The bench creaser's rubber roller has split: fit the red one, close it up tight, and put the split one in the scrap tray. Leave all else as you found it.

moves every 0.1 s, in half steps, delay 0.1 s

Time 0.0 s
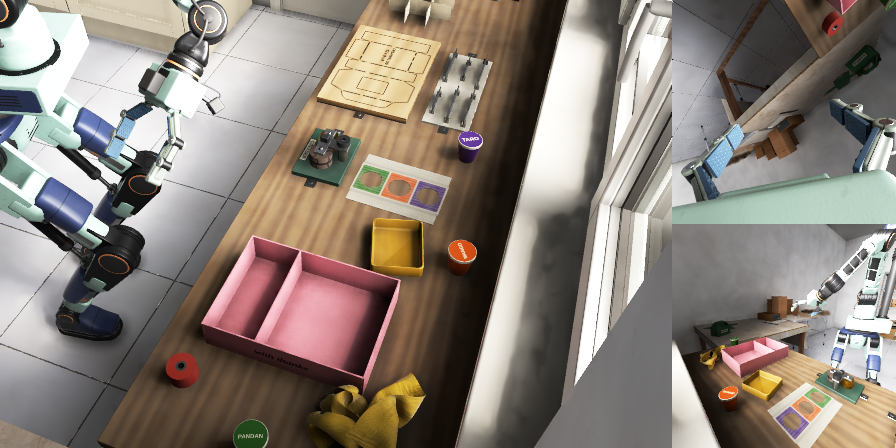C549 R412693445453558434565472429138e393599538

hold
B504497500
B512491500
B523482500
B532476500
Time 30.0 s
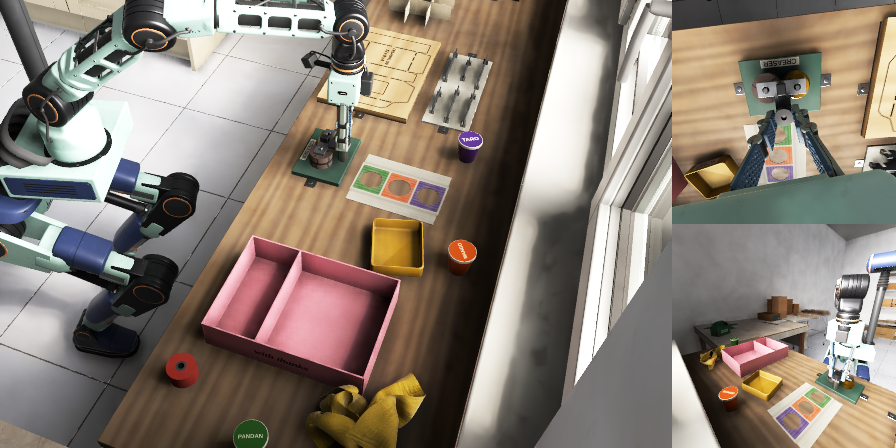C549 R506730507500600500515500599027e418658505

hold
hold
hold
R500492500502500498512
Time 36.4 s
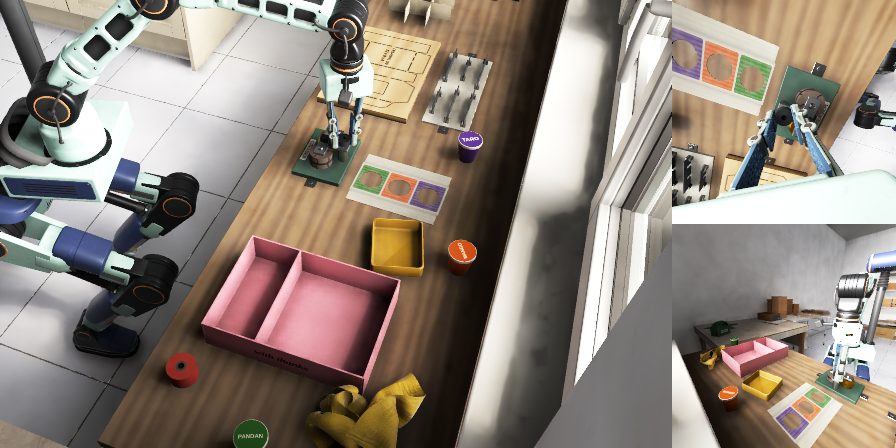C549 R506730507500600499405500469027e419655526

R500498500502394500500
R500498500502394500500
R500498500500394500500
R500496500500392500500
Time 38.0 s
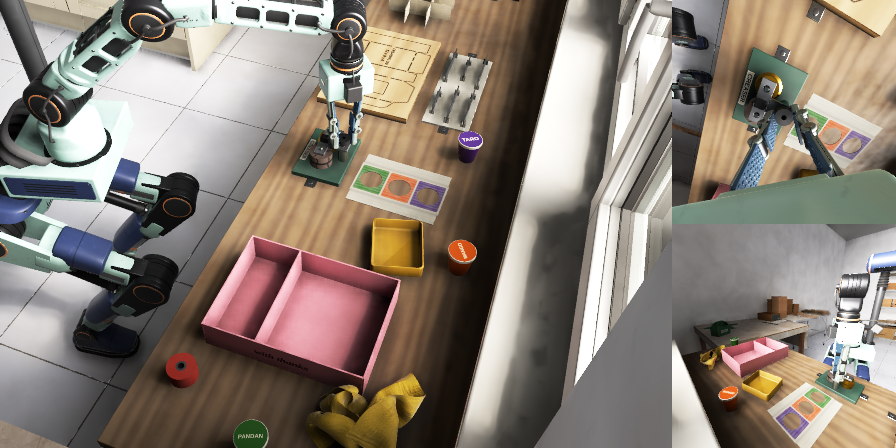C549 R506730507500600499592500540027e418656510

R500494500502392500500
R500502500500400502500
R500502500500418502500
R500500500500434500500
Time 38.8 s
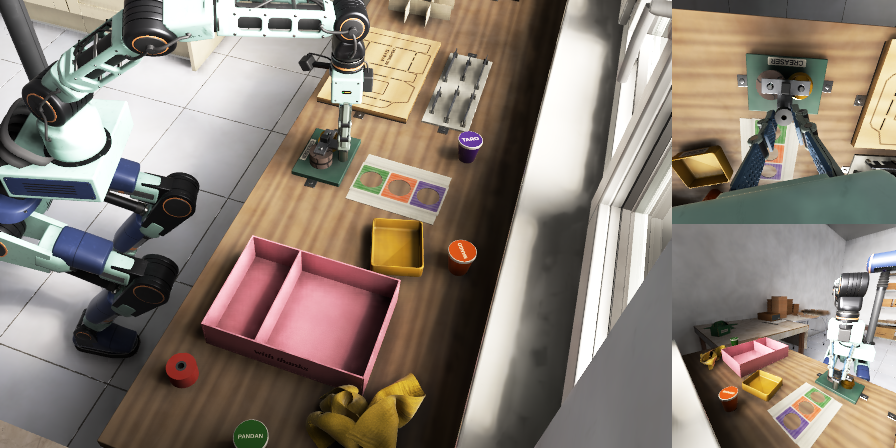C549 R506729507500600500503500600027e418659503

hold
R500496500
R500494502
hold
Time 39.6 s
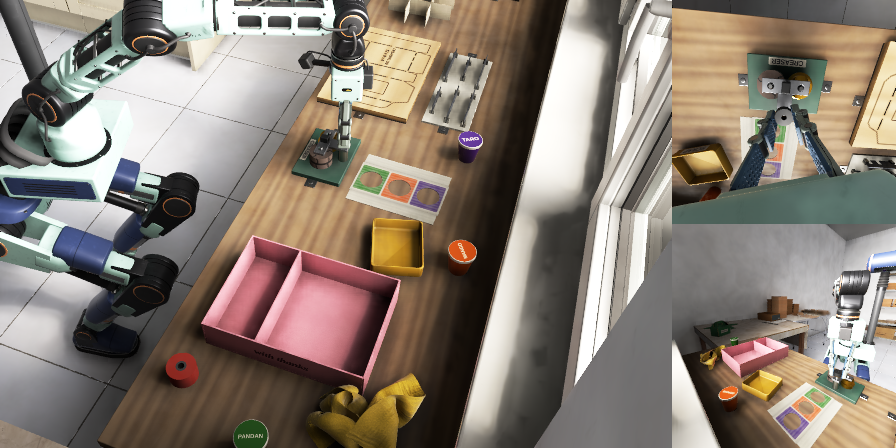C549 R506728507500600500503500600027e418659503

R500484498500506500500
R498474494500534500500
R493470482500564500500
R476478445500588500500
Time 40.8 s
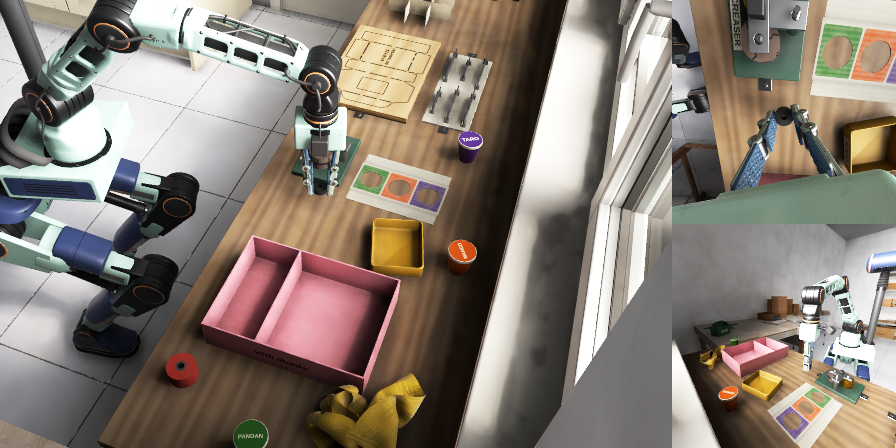C549 R493738478500600500600500490027e408652497

R502532500500512500517
R502510500
R500502500
hold
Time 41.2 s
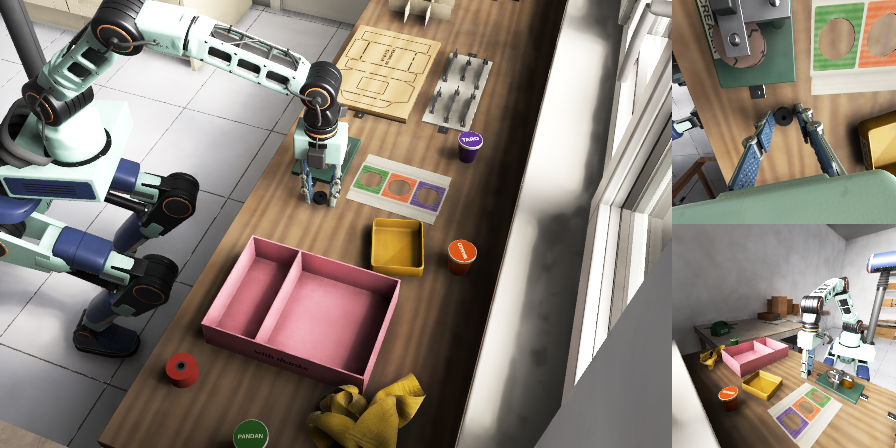C549 R493744478500600500598500480043e410654497

R500502500
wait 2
R500480500
R500454500500506500490
R500420502498534500481
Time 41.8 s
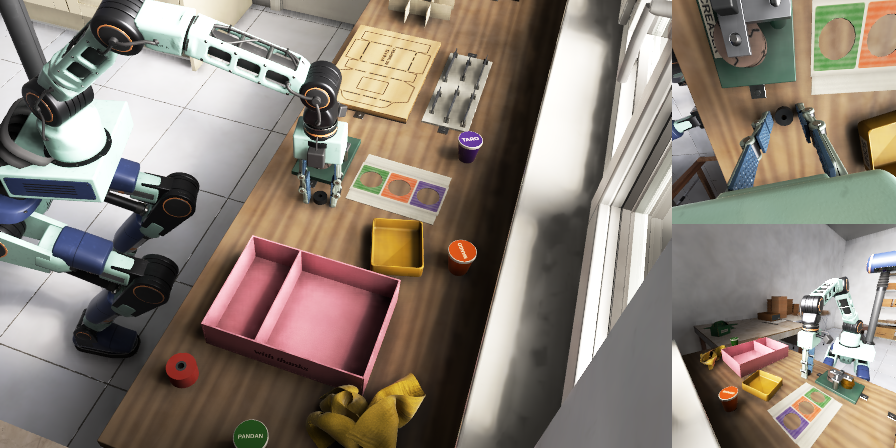C549 R493743478500600500598500480044e410653497

R500404506500564498500
R500414526499586488500
R497440550496596476500
R495470573498596466500
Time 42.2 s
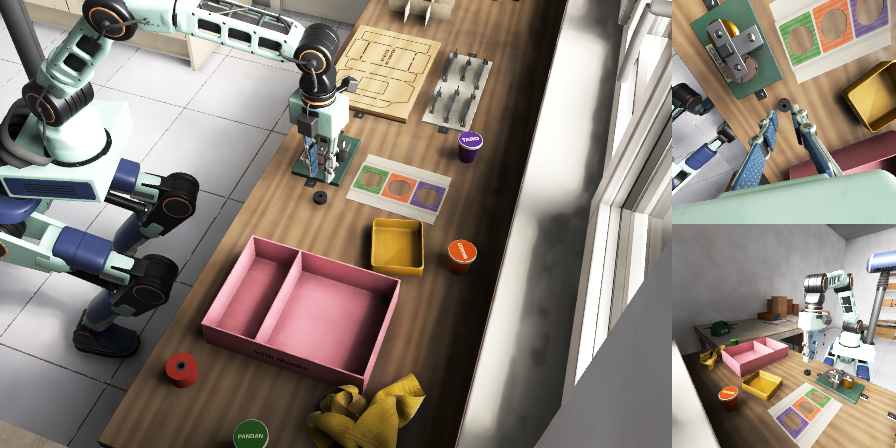C549 R493724480504600499581496441025e405647503

R493488581501594458500
R493498581509588455500
R495498578513582455500
R497502570517574459500
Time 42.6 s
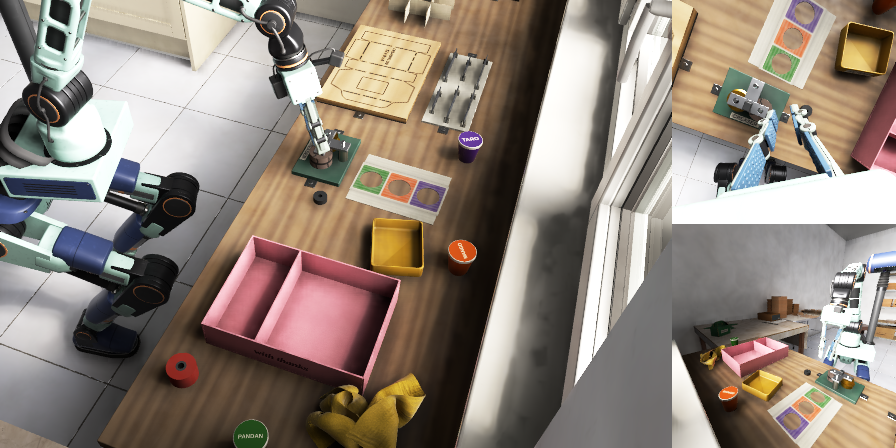C549 R492720497530595489520482404025e387634518

R498508562519562461500
R497516552518554465500
R502532532513532479500
R507546510505512492500
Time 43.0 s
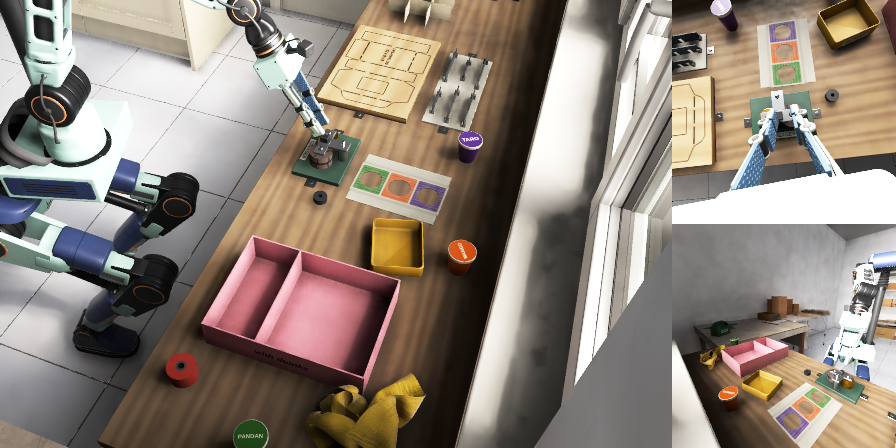C549 R492722511550584480469496405025e375630526

R510540495
R512526495500500500482
hold
R502504500
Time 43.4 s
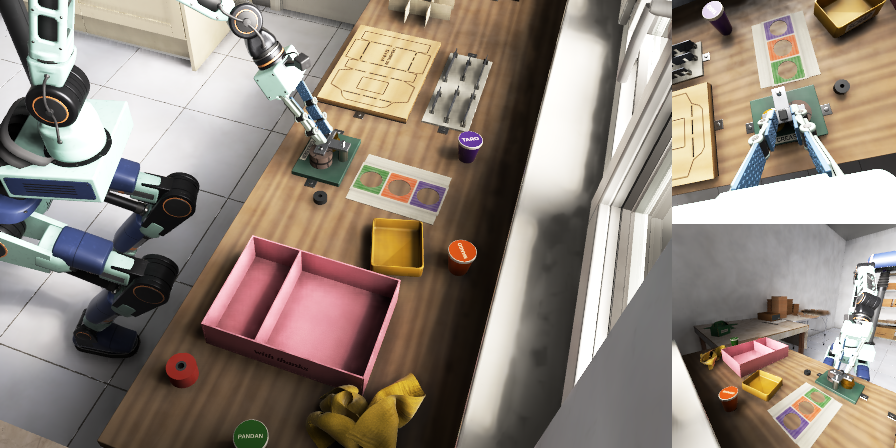C549 R494730512552583480464500407024e379631526

hold
hold
hold
hold
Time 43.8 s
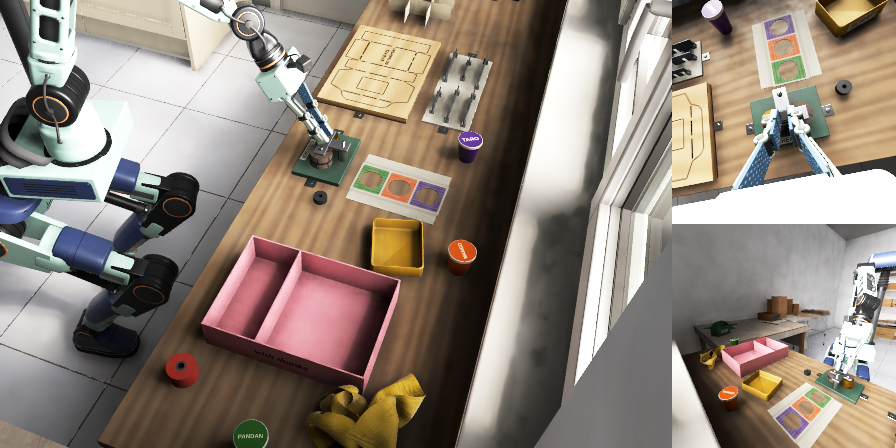C549 R494730512553583480464500407013e380631526

hold
R500488498
R500474498
R500466498
R498470496
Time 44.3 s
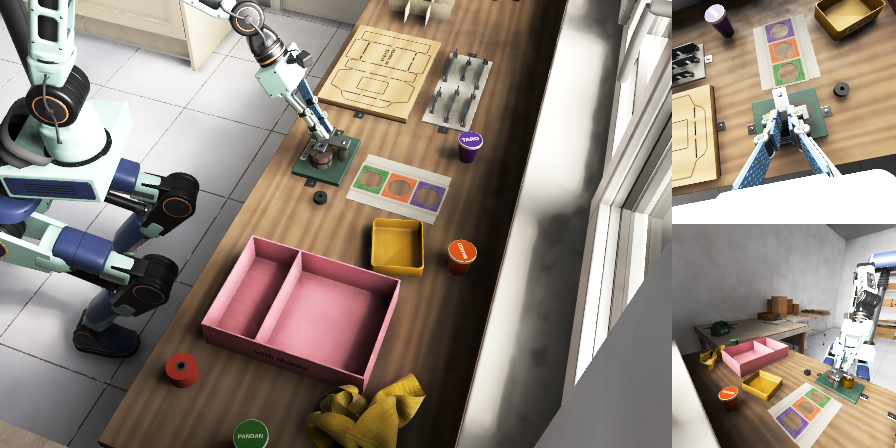C549 R494727512552583480464500407013e378631526

R495470478
R487472455
R479488427502500500500
R474506406
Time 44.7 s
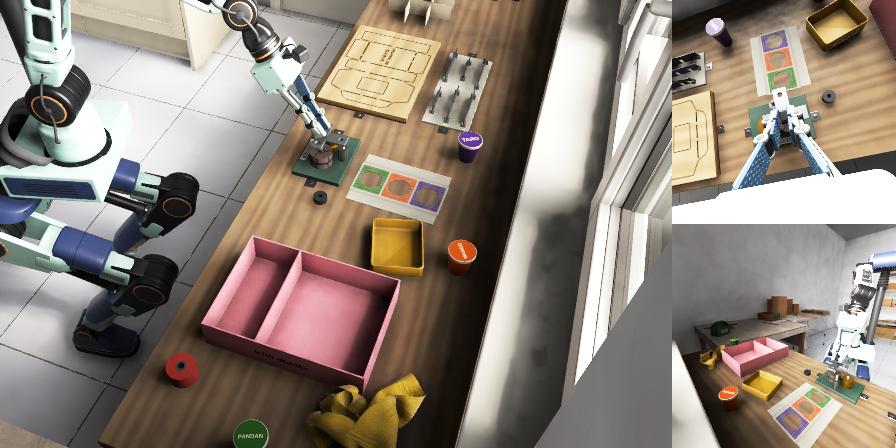C549 R492721505552583480464500407013e375630525

R471514394
R471514392
R469514392
R471518396
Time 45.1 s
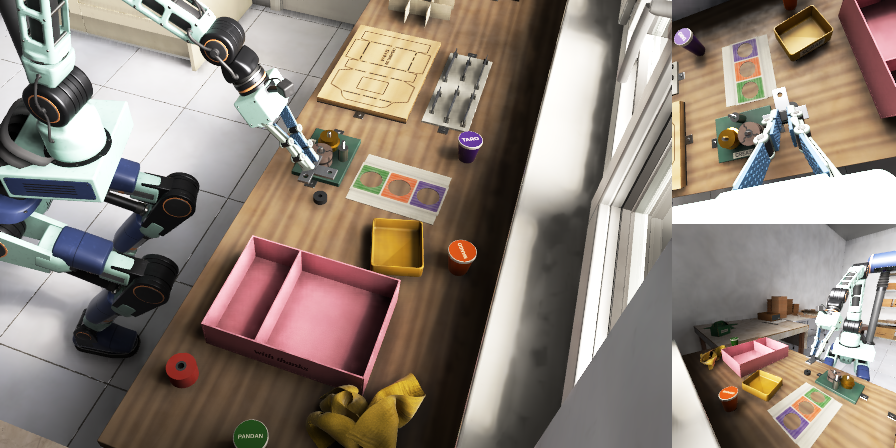C549 R485724481552583480464501407013e373629521

R474532406
R477550417
R485562453
R495564484
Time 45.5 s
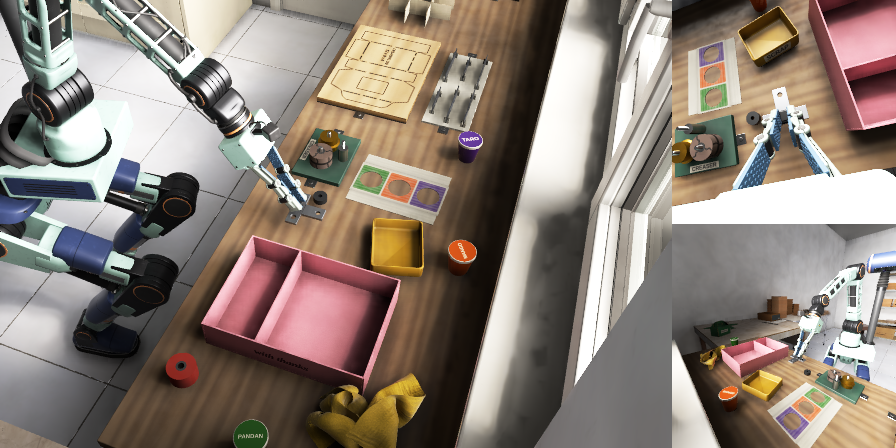C549 R480732462552583480464501407013e376631515

R500548500
R500528502500500500513
R500512502
hold
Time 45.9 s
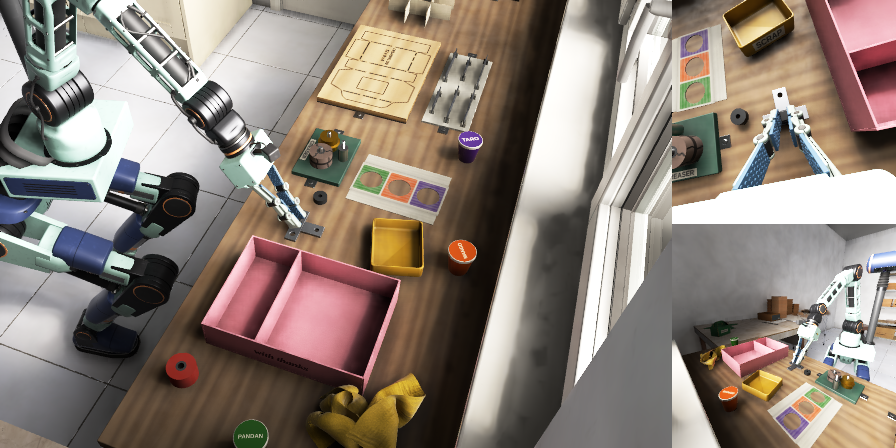C549 R479741462552583480464500407017e380633511

hold
hold
hold
R496480502
R492456505500500500538
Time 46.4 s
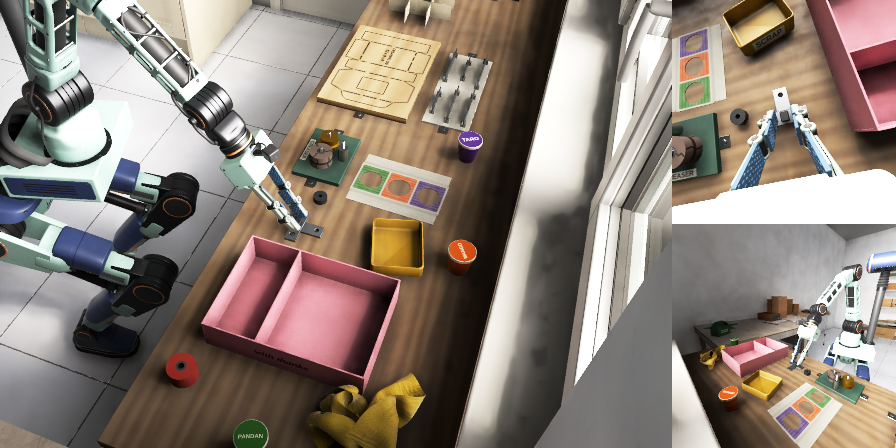C549 R479741462552583480464500407026e380633511

R491430509500496502500
R493420518500488504500
R505438540499466510500
R518468561499442516500
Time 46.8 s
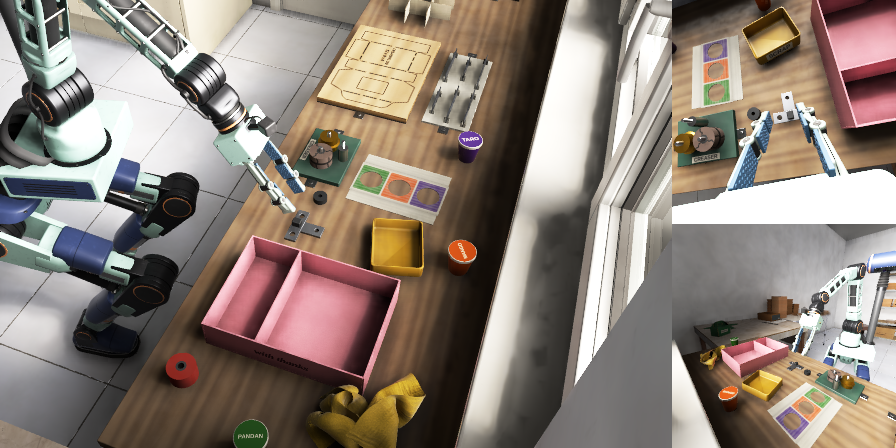C549 R478726465552584484471499404051e373630515

R525490573501430514500
R527498574505430510500
R527502572504430504500
R527502572506430500500
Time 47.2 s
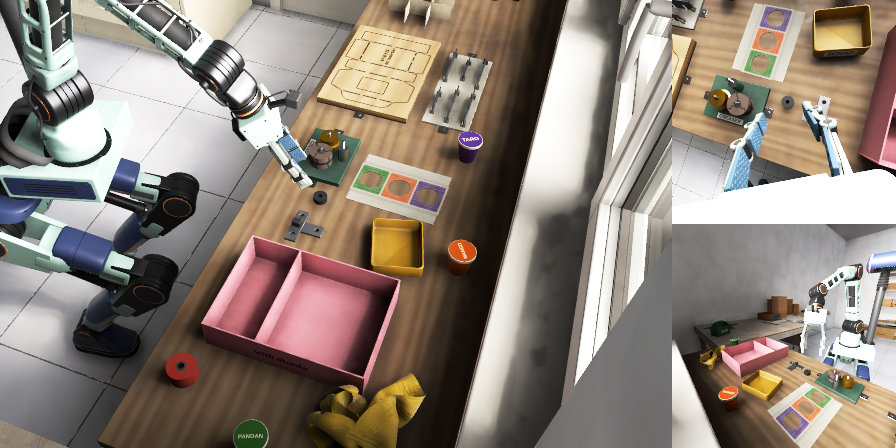C549 R483724480545589509521499402064e377632512

R525500573508430493500
R525502571509432489500
R522518565509440487500
R522538555507454489500
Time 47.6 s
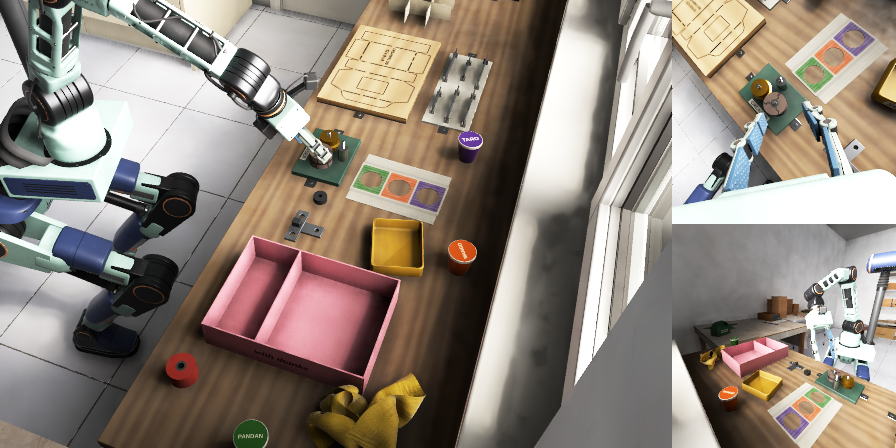C549 R489724496537586535567501426064e385636504

R514552535503474492500
R509554515502492496500
R504540506
R502526504
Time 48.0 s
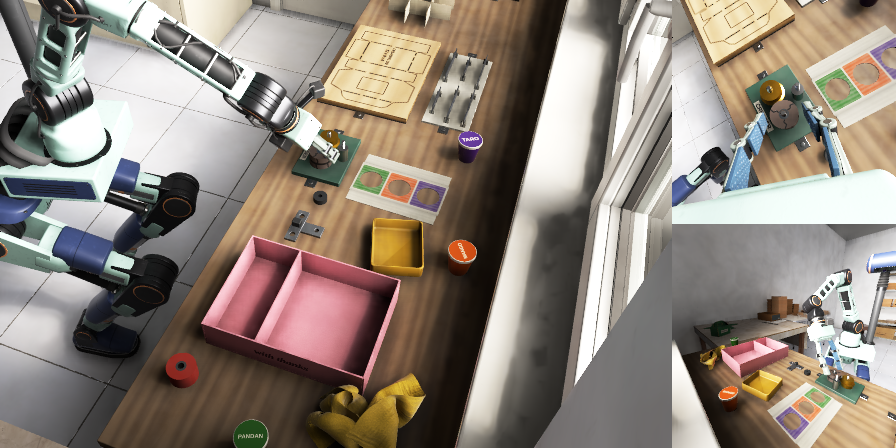C549 R492735503534583544579500438064e391641498

R502516502
R502516502500500500474
hold
hold
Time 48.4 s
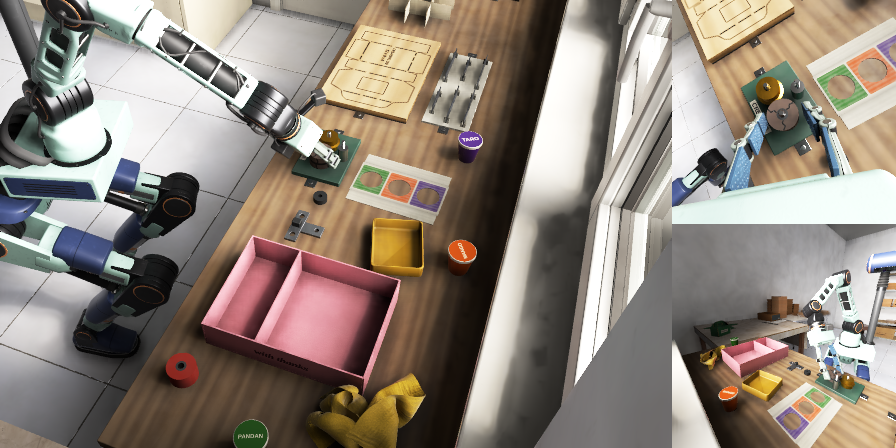C549 R492739503534583544579500438059e393642497

hold
hold
hold
hold
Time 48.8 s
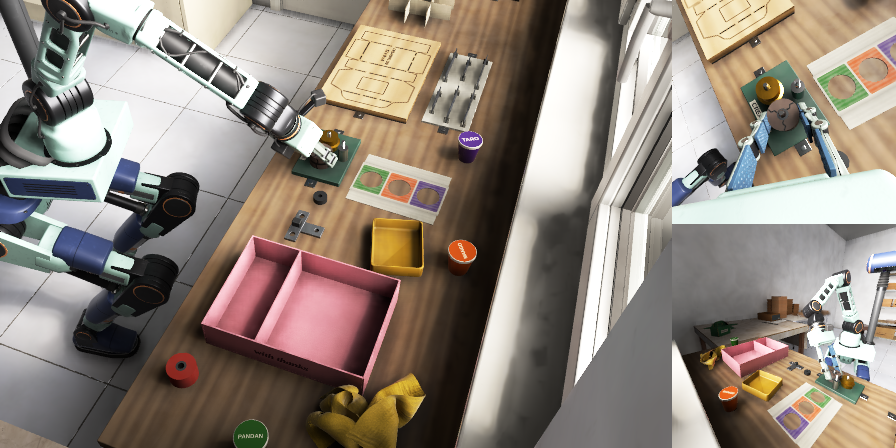C549 R492739503534583544579500438048e393642497

hold
R500476500
R500452500
R500440500
R502442496500502500500
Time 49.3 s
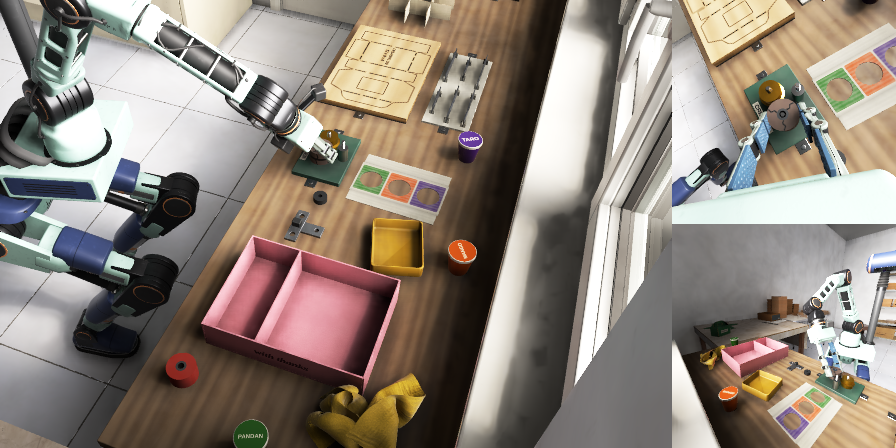C549 R492734503534583544578500438047e392641498

R513440479500512500500
R527442460500526500500
R546464435500544500500
R560490412500560500500
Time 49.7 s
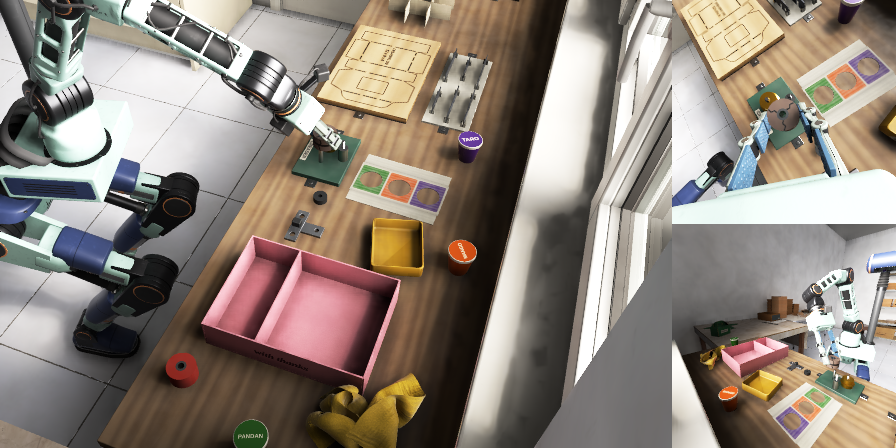C549 R495721499538583540572500431047e389639501

R566502399500566500500
R568500399500568498500
R566500399498568498500
R565500397498570500500
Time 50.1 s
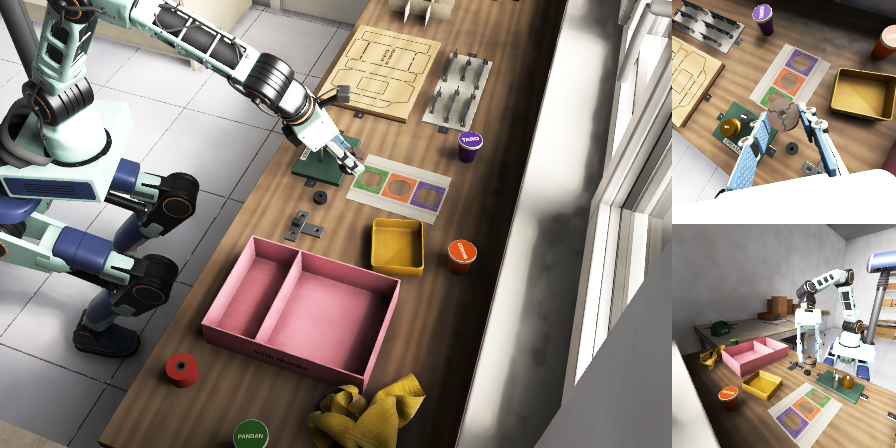C549 R509720478552583519533501406047e394641501

R566502399498568500500
R566502401498568498500
R560512410498562498500
R549524423498552498500
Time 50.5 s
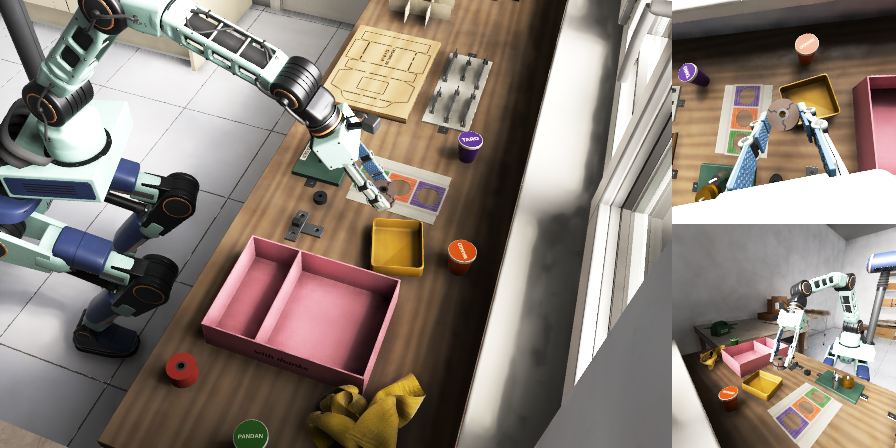C549 R523720456554584491482501402047e407649503

R529540454498532498500
R511546483
R502532498
hold
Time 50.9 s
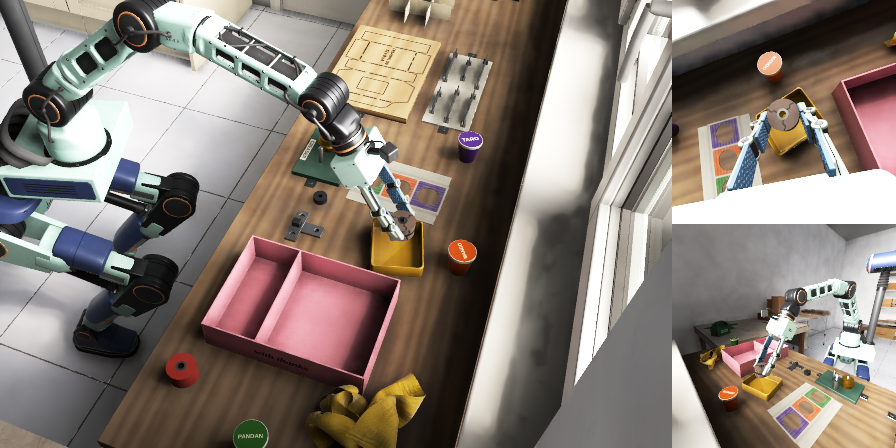C549 R529727445550583477458500409047e418658504

hold
hold
hold
R496520498
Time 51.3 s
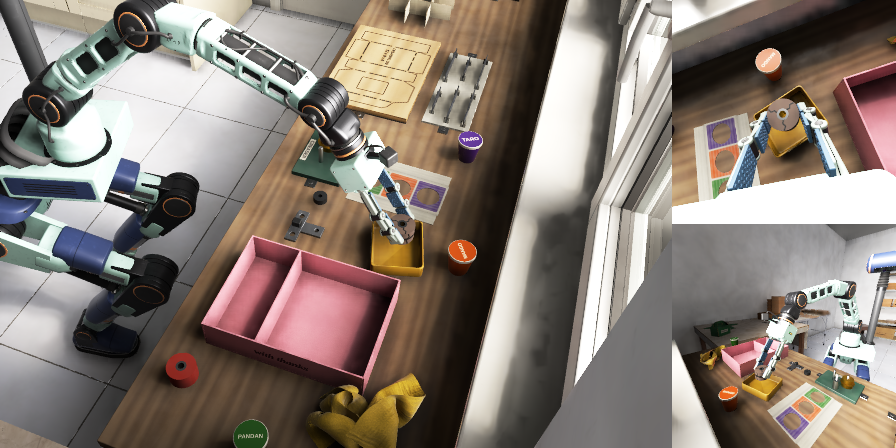C549 R530729446551583477458500409047e418658504

R494540498500502500500
R496548498
R496542500
R496534500
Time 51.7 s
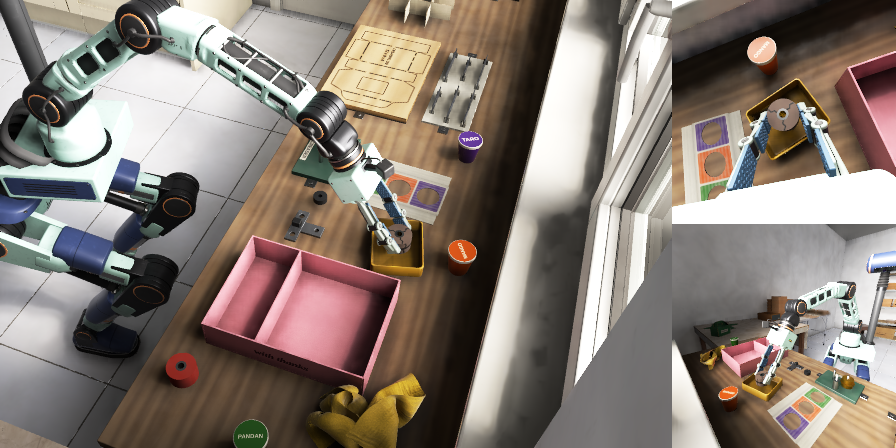C549 R529737445550583476457500410047e418659504

R498524500500500500512
R500510500
hold
hold
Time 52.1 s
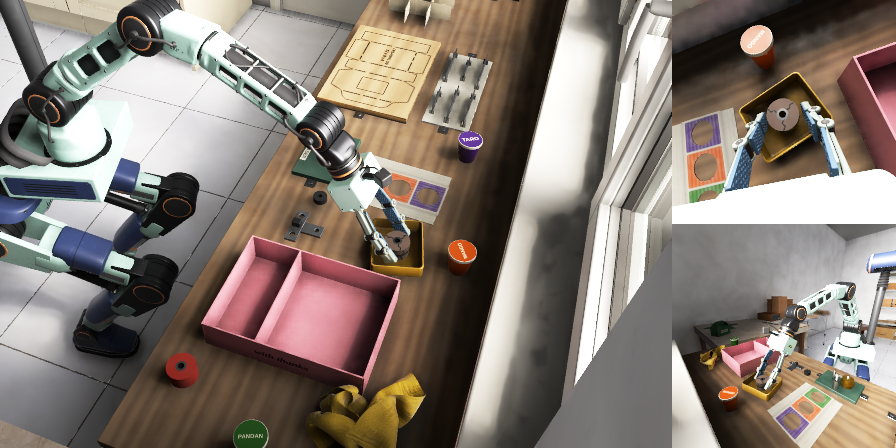C549 R528741445551583476457500410060e419659503

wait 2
R500488500
R500474500
R500464502
R498460500
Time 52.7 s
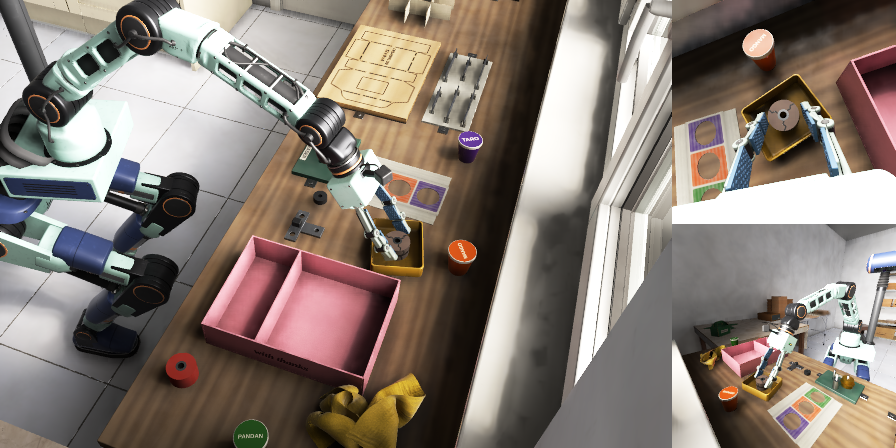C549 R528738445551583476457500410060e418659503

R490438497
R475418492500502500503
R444436470500504500500
R416470447500508500500
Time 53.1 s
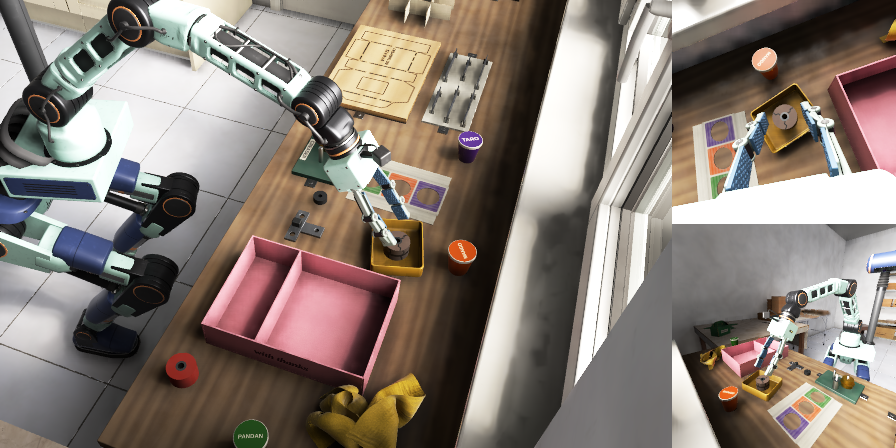C549 R526725445550583476457500410060e415655504

R401494434500510500500
R402498436498510500500
R399500434498510500500
R399500434500510500500
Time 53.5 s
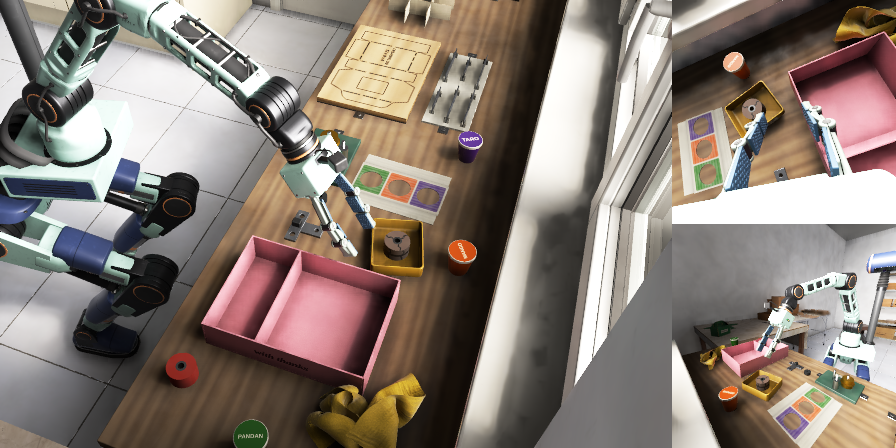C549 R506721432549582472451500413063e402645503

R402500436500510500500
R401500434498512498500
R402500436498510498500
R402500436500510500500
